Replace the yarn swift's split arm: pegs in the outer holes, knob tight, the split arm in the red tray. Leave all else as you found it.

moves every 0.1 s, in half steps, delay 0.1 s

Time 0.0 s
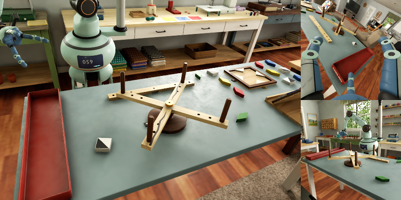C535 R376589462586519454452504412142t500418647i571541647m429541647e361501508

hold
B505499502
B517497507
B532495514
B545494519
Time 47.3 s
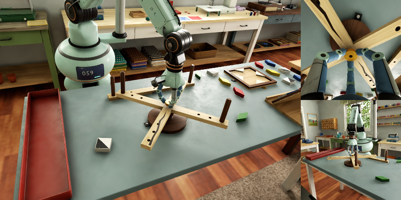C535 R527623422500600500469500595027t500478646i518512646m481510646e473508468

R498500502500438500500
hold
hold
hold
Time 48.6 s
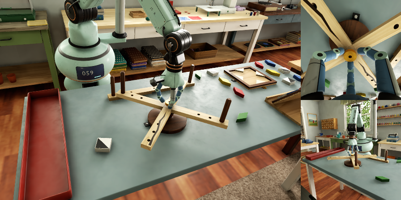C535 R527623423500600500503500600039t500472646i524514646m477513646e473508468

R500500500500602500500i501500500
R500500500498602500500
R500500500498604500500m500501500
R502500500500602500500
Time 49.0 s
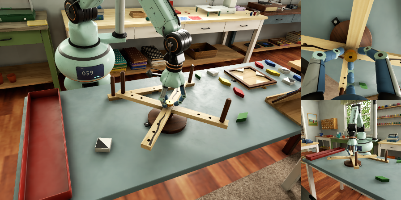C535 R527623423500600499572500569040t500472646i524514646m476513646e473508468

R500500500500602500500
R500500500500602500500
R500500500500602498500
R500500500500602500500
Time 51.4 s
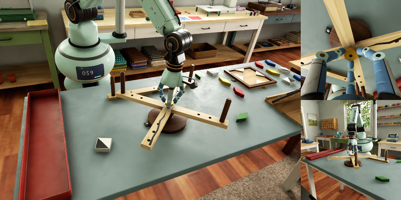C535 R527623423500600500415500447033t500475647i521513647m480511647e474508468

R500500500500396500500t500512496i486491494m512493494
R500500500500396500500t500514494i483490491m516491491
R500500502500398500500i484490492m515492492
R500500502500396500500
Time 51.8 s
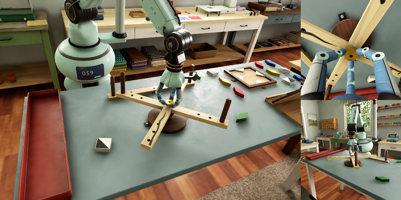C535 R527623423500600500476500403028t500478646i519512646m482510646e474508468

R500498502502396500500t500512495
R500498502502396500500
R500500502500396500500
R500500502500396500500
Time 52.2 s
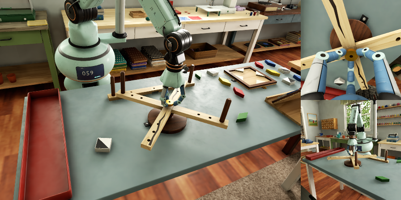C535 R527623422500600500552499414028t500479646i519513646m481511646e473508468

R500500502500396502500
R500500502500396502500
R500500502502396500500
R500500502502396500500
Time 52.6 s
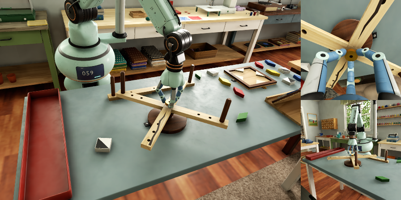C535 R527623422500600500597500475028t500479646i518513646m481510646e473508468

R498500502500396500500
R498500502500396502500
R498500502500396502500
R500500502500396500500i486488492m517493492
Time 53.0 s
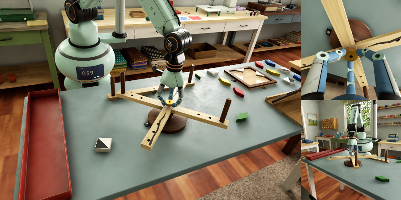C535 R527623422500600500586500551028t500478646i518513646m481510646e473508468

R498500502500396500500
R498500502500398502500
R498500502500396502500
R498500502502396500500
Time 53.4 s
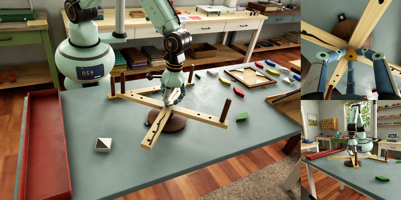C535 R527623422500600500535500594028t500478646i519512646m481511646e473508468

R498500502502398500500
R498500502500396500500
R498500502500404500500
R498500500500440502500m515493493
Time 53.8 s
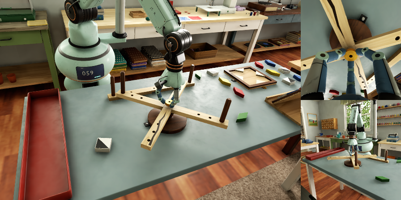C535 R527623423501600500460500592028t500478646i519511646m482511646e473508468

R498500500500478502500
R498500500500496500500
hold
Ri484491492m514493493
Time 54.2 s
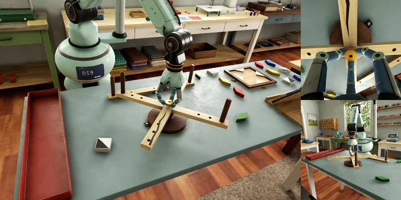C535 R527623423500600500444500583028t500478646i519511646m482511646e473508468

R498498500
R498490500
R498480502
R496470508500502500500
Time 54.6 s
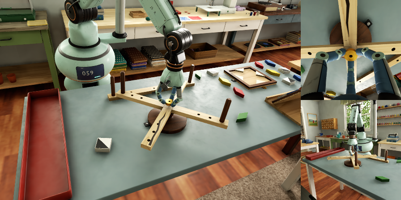C535 R527622423500600500444500583028t500478646i519511646m482510646e473508468

R491464517500506500500
R481472543500516500500
R472486568500526500500
R467504584500534500500
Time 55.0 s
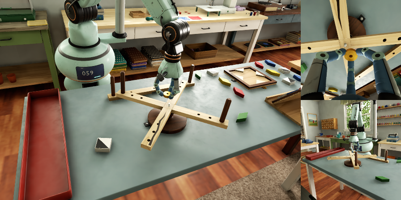C535 R524616429501600500451500587028t500478646i519511646m482511646e470501472

R465522586500540500500
R467540584502542500500
R469552578502540500500
R472562570502538502500
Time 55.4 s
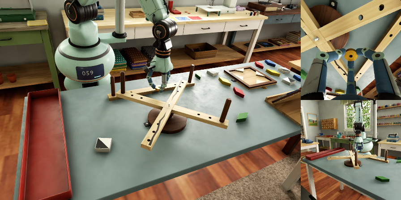C535 R516624450501600500482500598028t500478646i519511646m482511646e468494480

R476562561500536500500i484491492m513492494
R481560545500528500500
R488552529500516500500
R493546516
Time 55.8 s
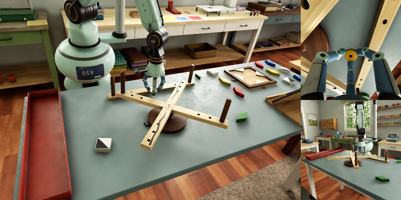C535 R512635460500600500502500600028t500478646i519512646m481510646e472496480

R498538506502502500500
R500528500
R500520498500500500500
hold
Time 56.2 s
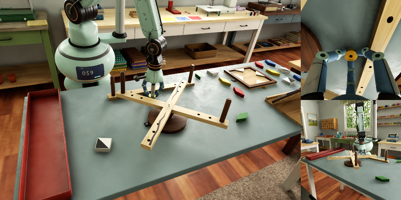C535 R511643461500600501504499600028t500478646i519512646m481510646e476502478

R500502500
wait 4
R500500500
R500502500
hold
hold
R500500500t500507497i492495496m507496497
Rt500501500i499500500m501500500
Rt500498500i502501500m498501500
Rt500496500i503502500m496502500
R500500500t500494500i505502500m494503500
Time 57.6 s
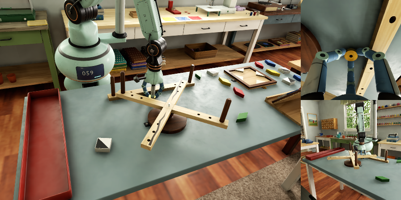C535 R511644461500600500504500600032t500476646i521513646m480511646e476502478

Rt500495500i505502500m495503500
hold
R500498500t500495500i505503500m495503500
R500488500
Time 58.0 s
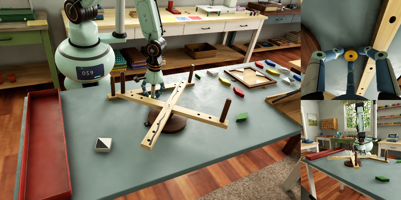C535 R511644461500600500504500600043t500470646i526515646m475514646e476502478

R500474500
R500458496
R501444490498502502500m499501500
R506434470492506506500
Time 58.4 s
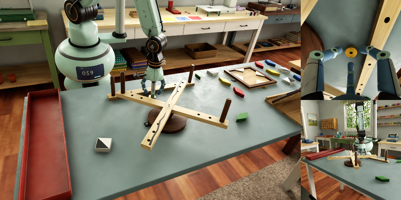C535 R511638460500600500503500600051t500467646i529517646m471516646e474499479

R511428449485508511500
R514434431479512513500
R517446419475514513500
R519456411471516512500
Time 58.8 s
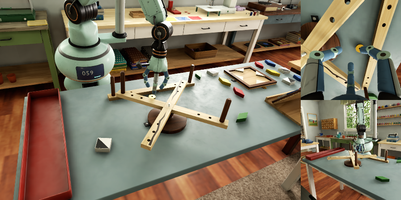C535 R513624450494599491509510599052t500466646i529517646m470517646e469493482

R520464409467516510500
R520472409461518508500
R520478407458520505500
R520486409458520503500
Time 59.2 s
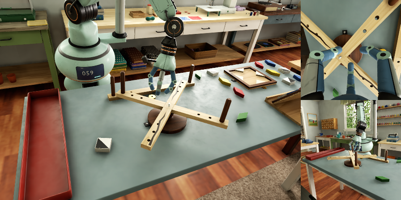C535 R517615430484594469520534592052t500466646i529517646m470517646e472496481

R519496415460516500500
R516510433472510498500
R511522455484506499500
R503526476
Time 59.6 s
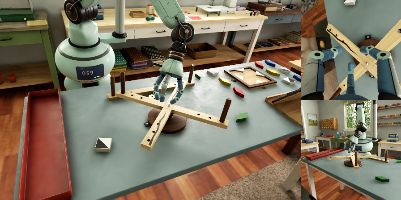C535 R520613412478583448530556577052t500466646i529517646m470517646e478504477

R500522492
hold
hold
hold
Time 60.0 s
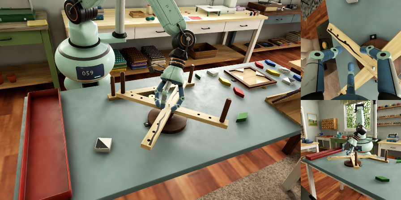C535 R521618408477581446531558575052t500466646i529517646m470517646e480508475

R500502500
hold
hold
hold
R500512500
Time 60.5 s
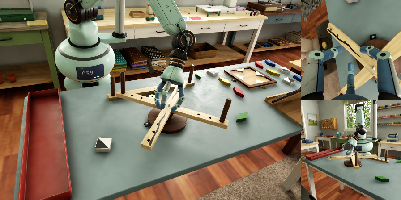C535 R521618408478581446531558575052t500466646i529517646m470517646e480508475

R502526502
R502534502
R500536500
R500534500
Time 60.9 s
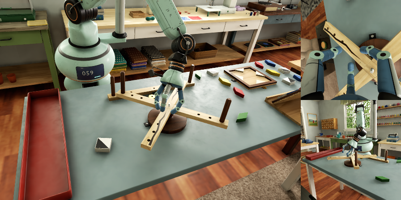C535 R521622409477581446531558575052t500466646i529517646m470517646e481510475

R500526500
R500514500
R500504500
hold
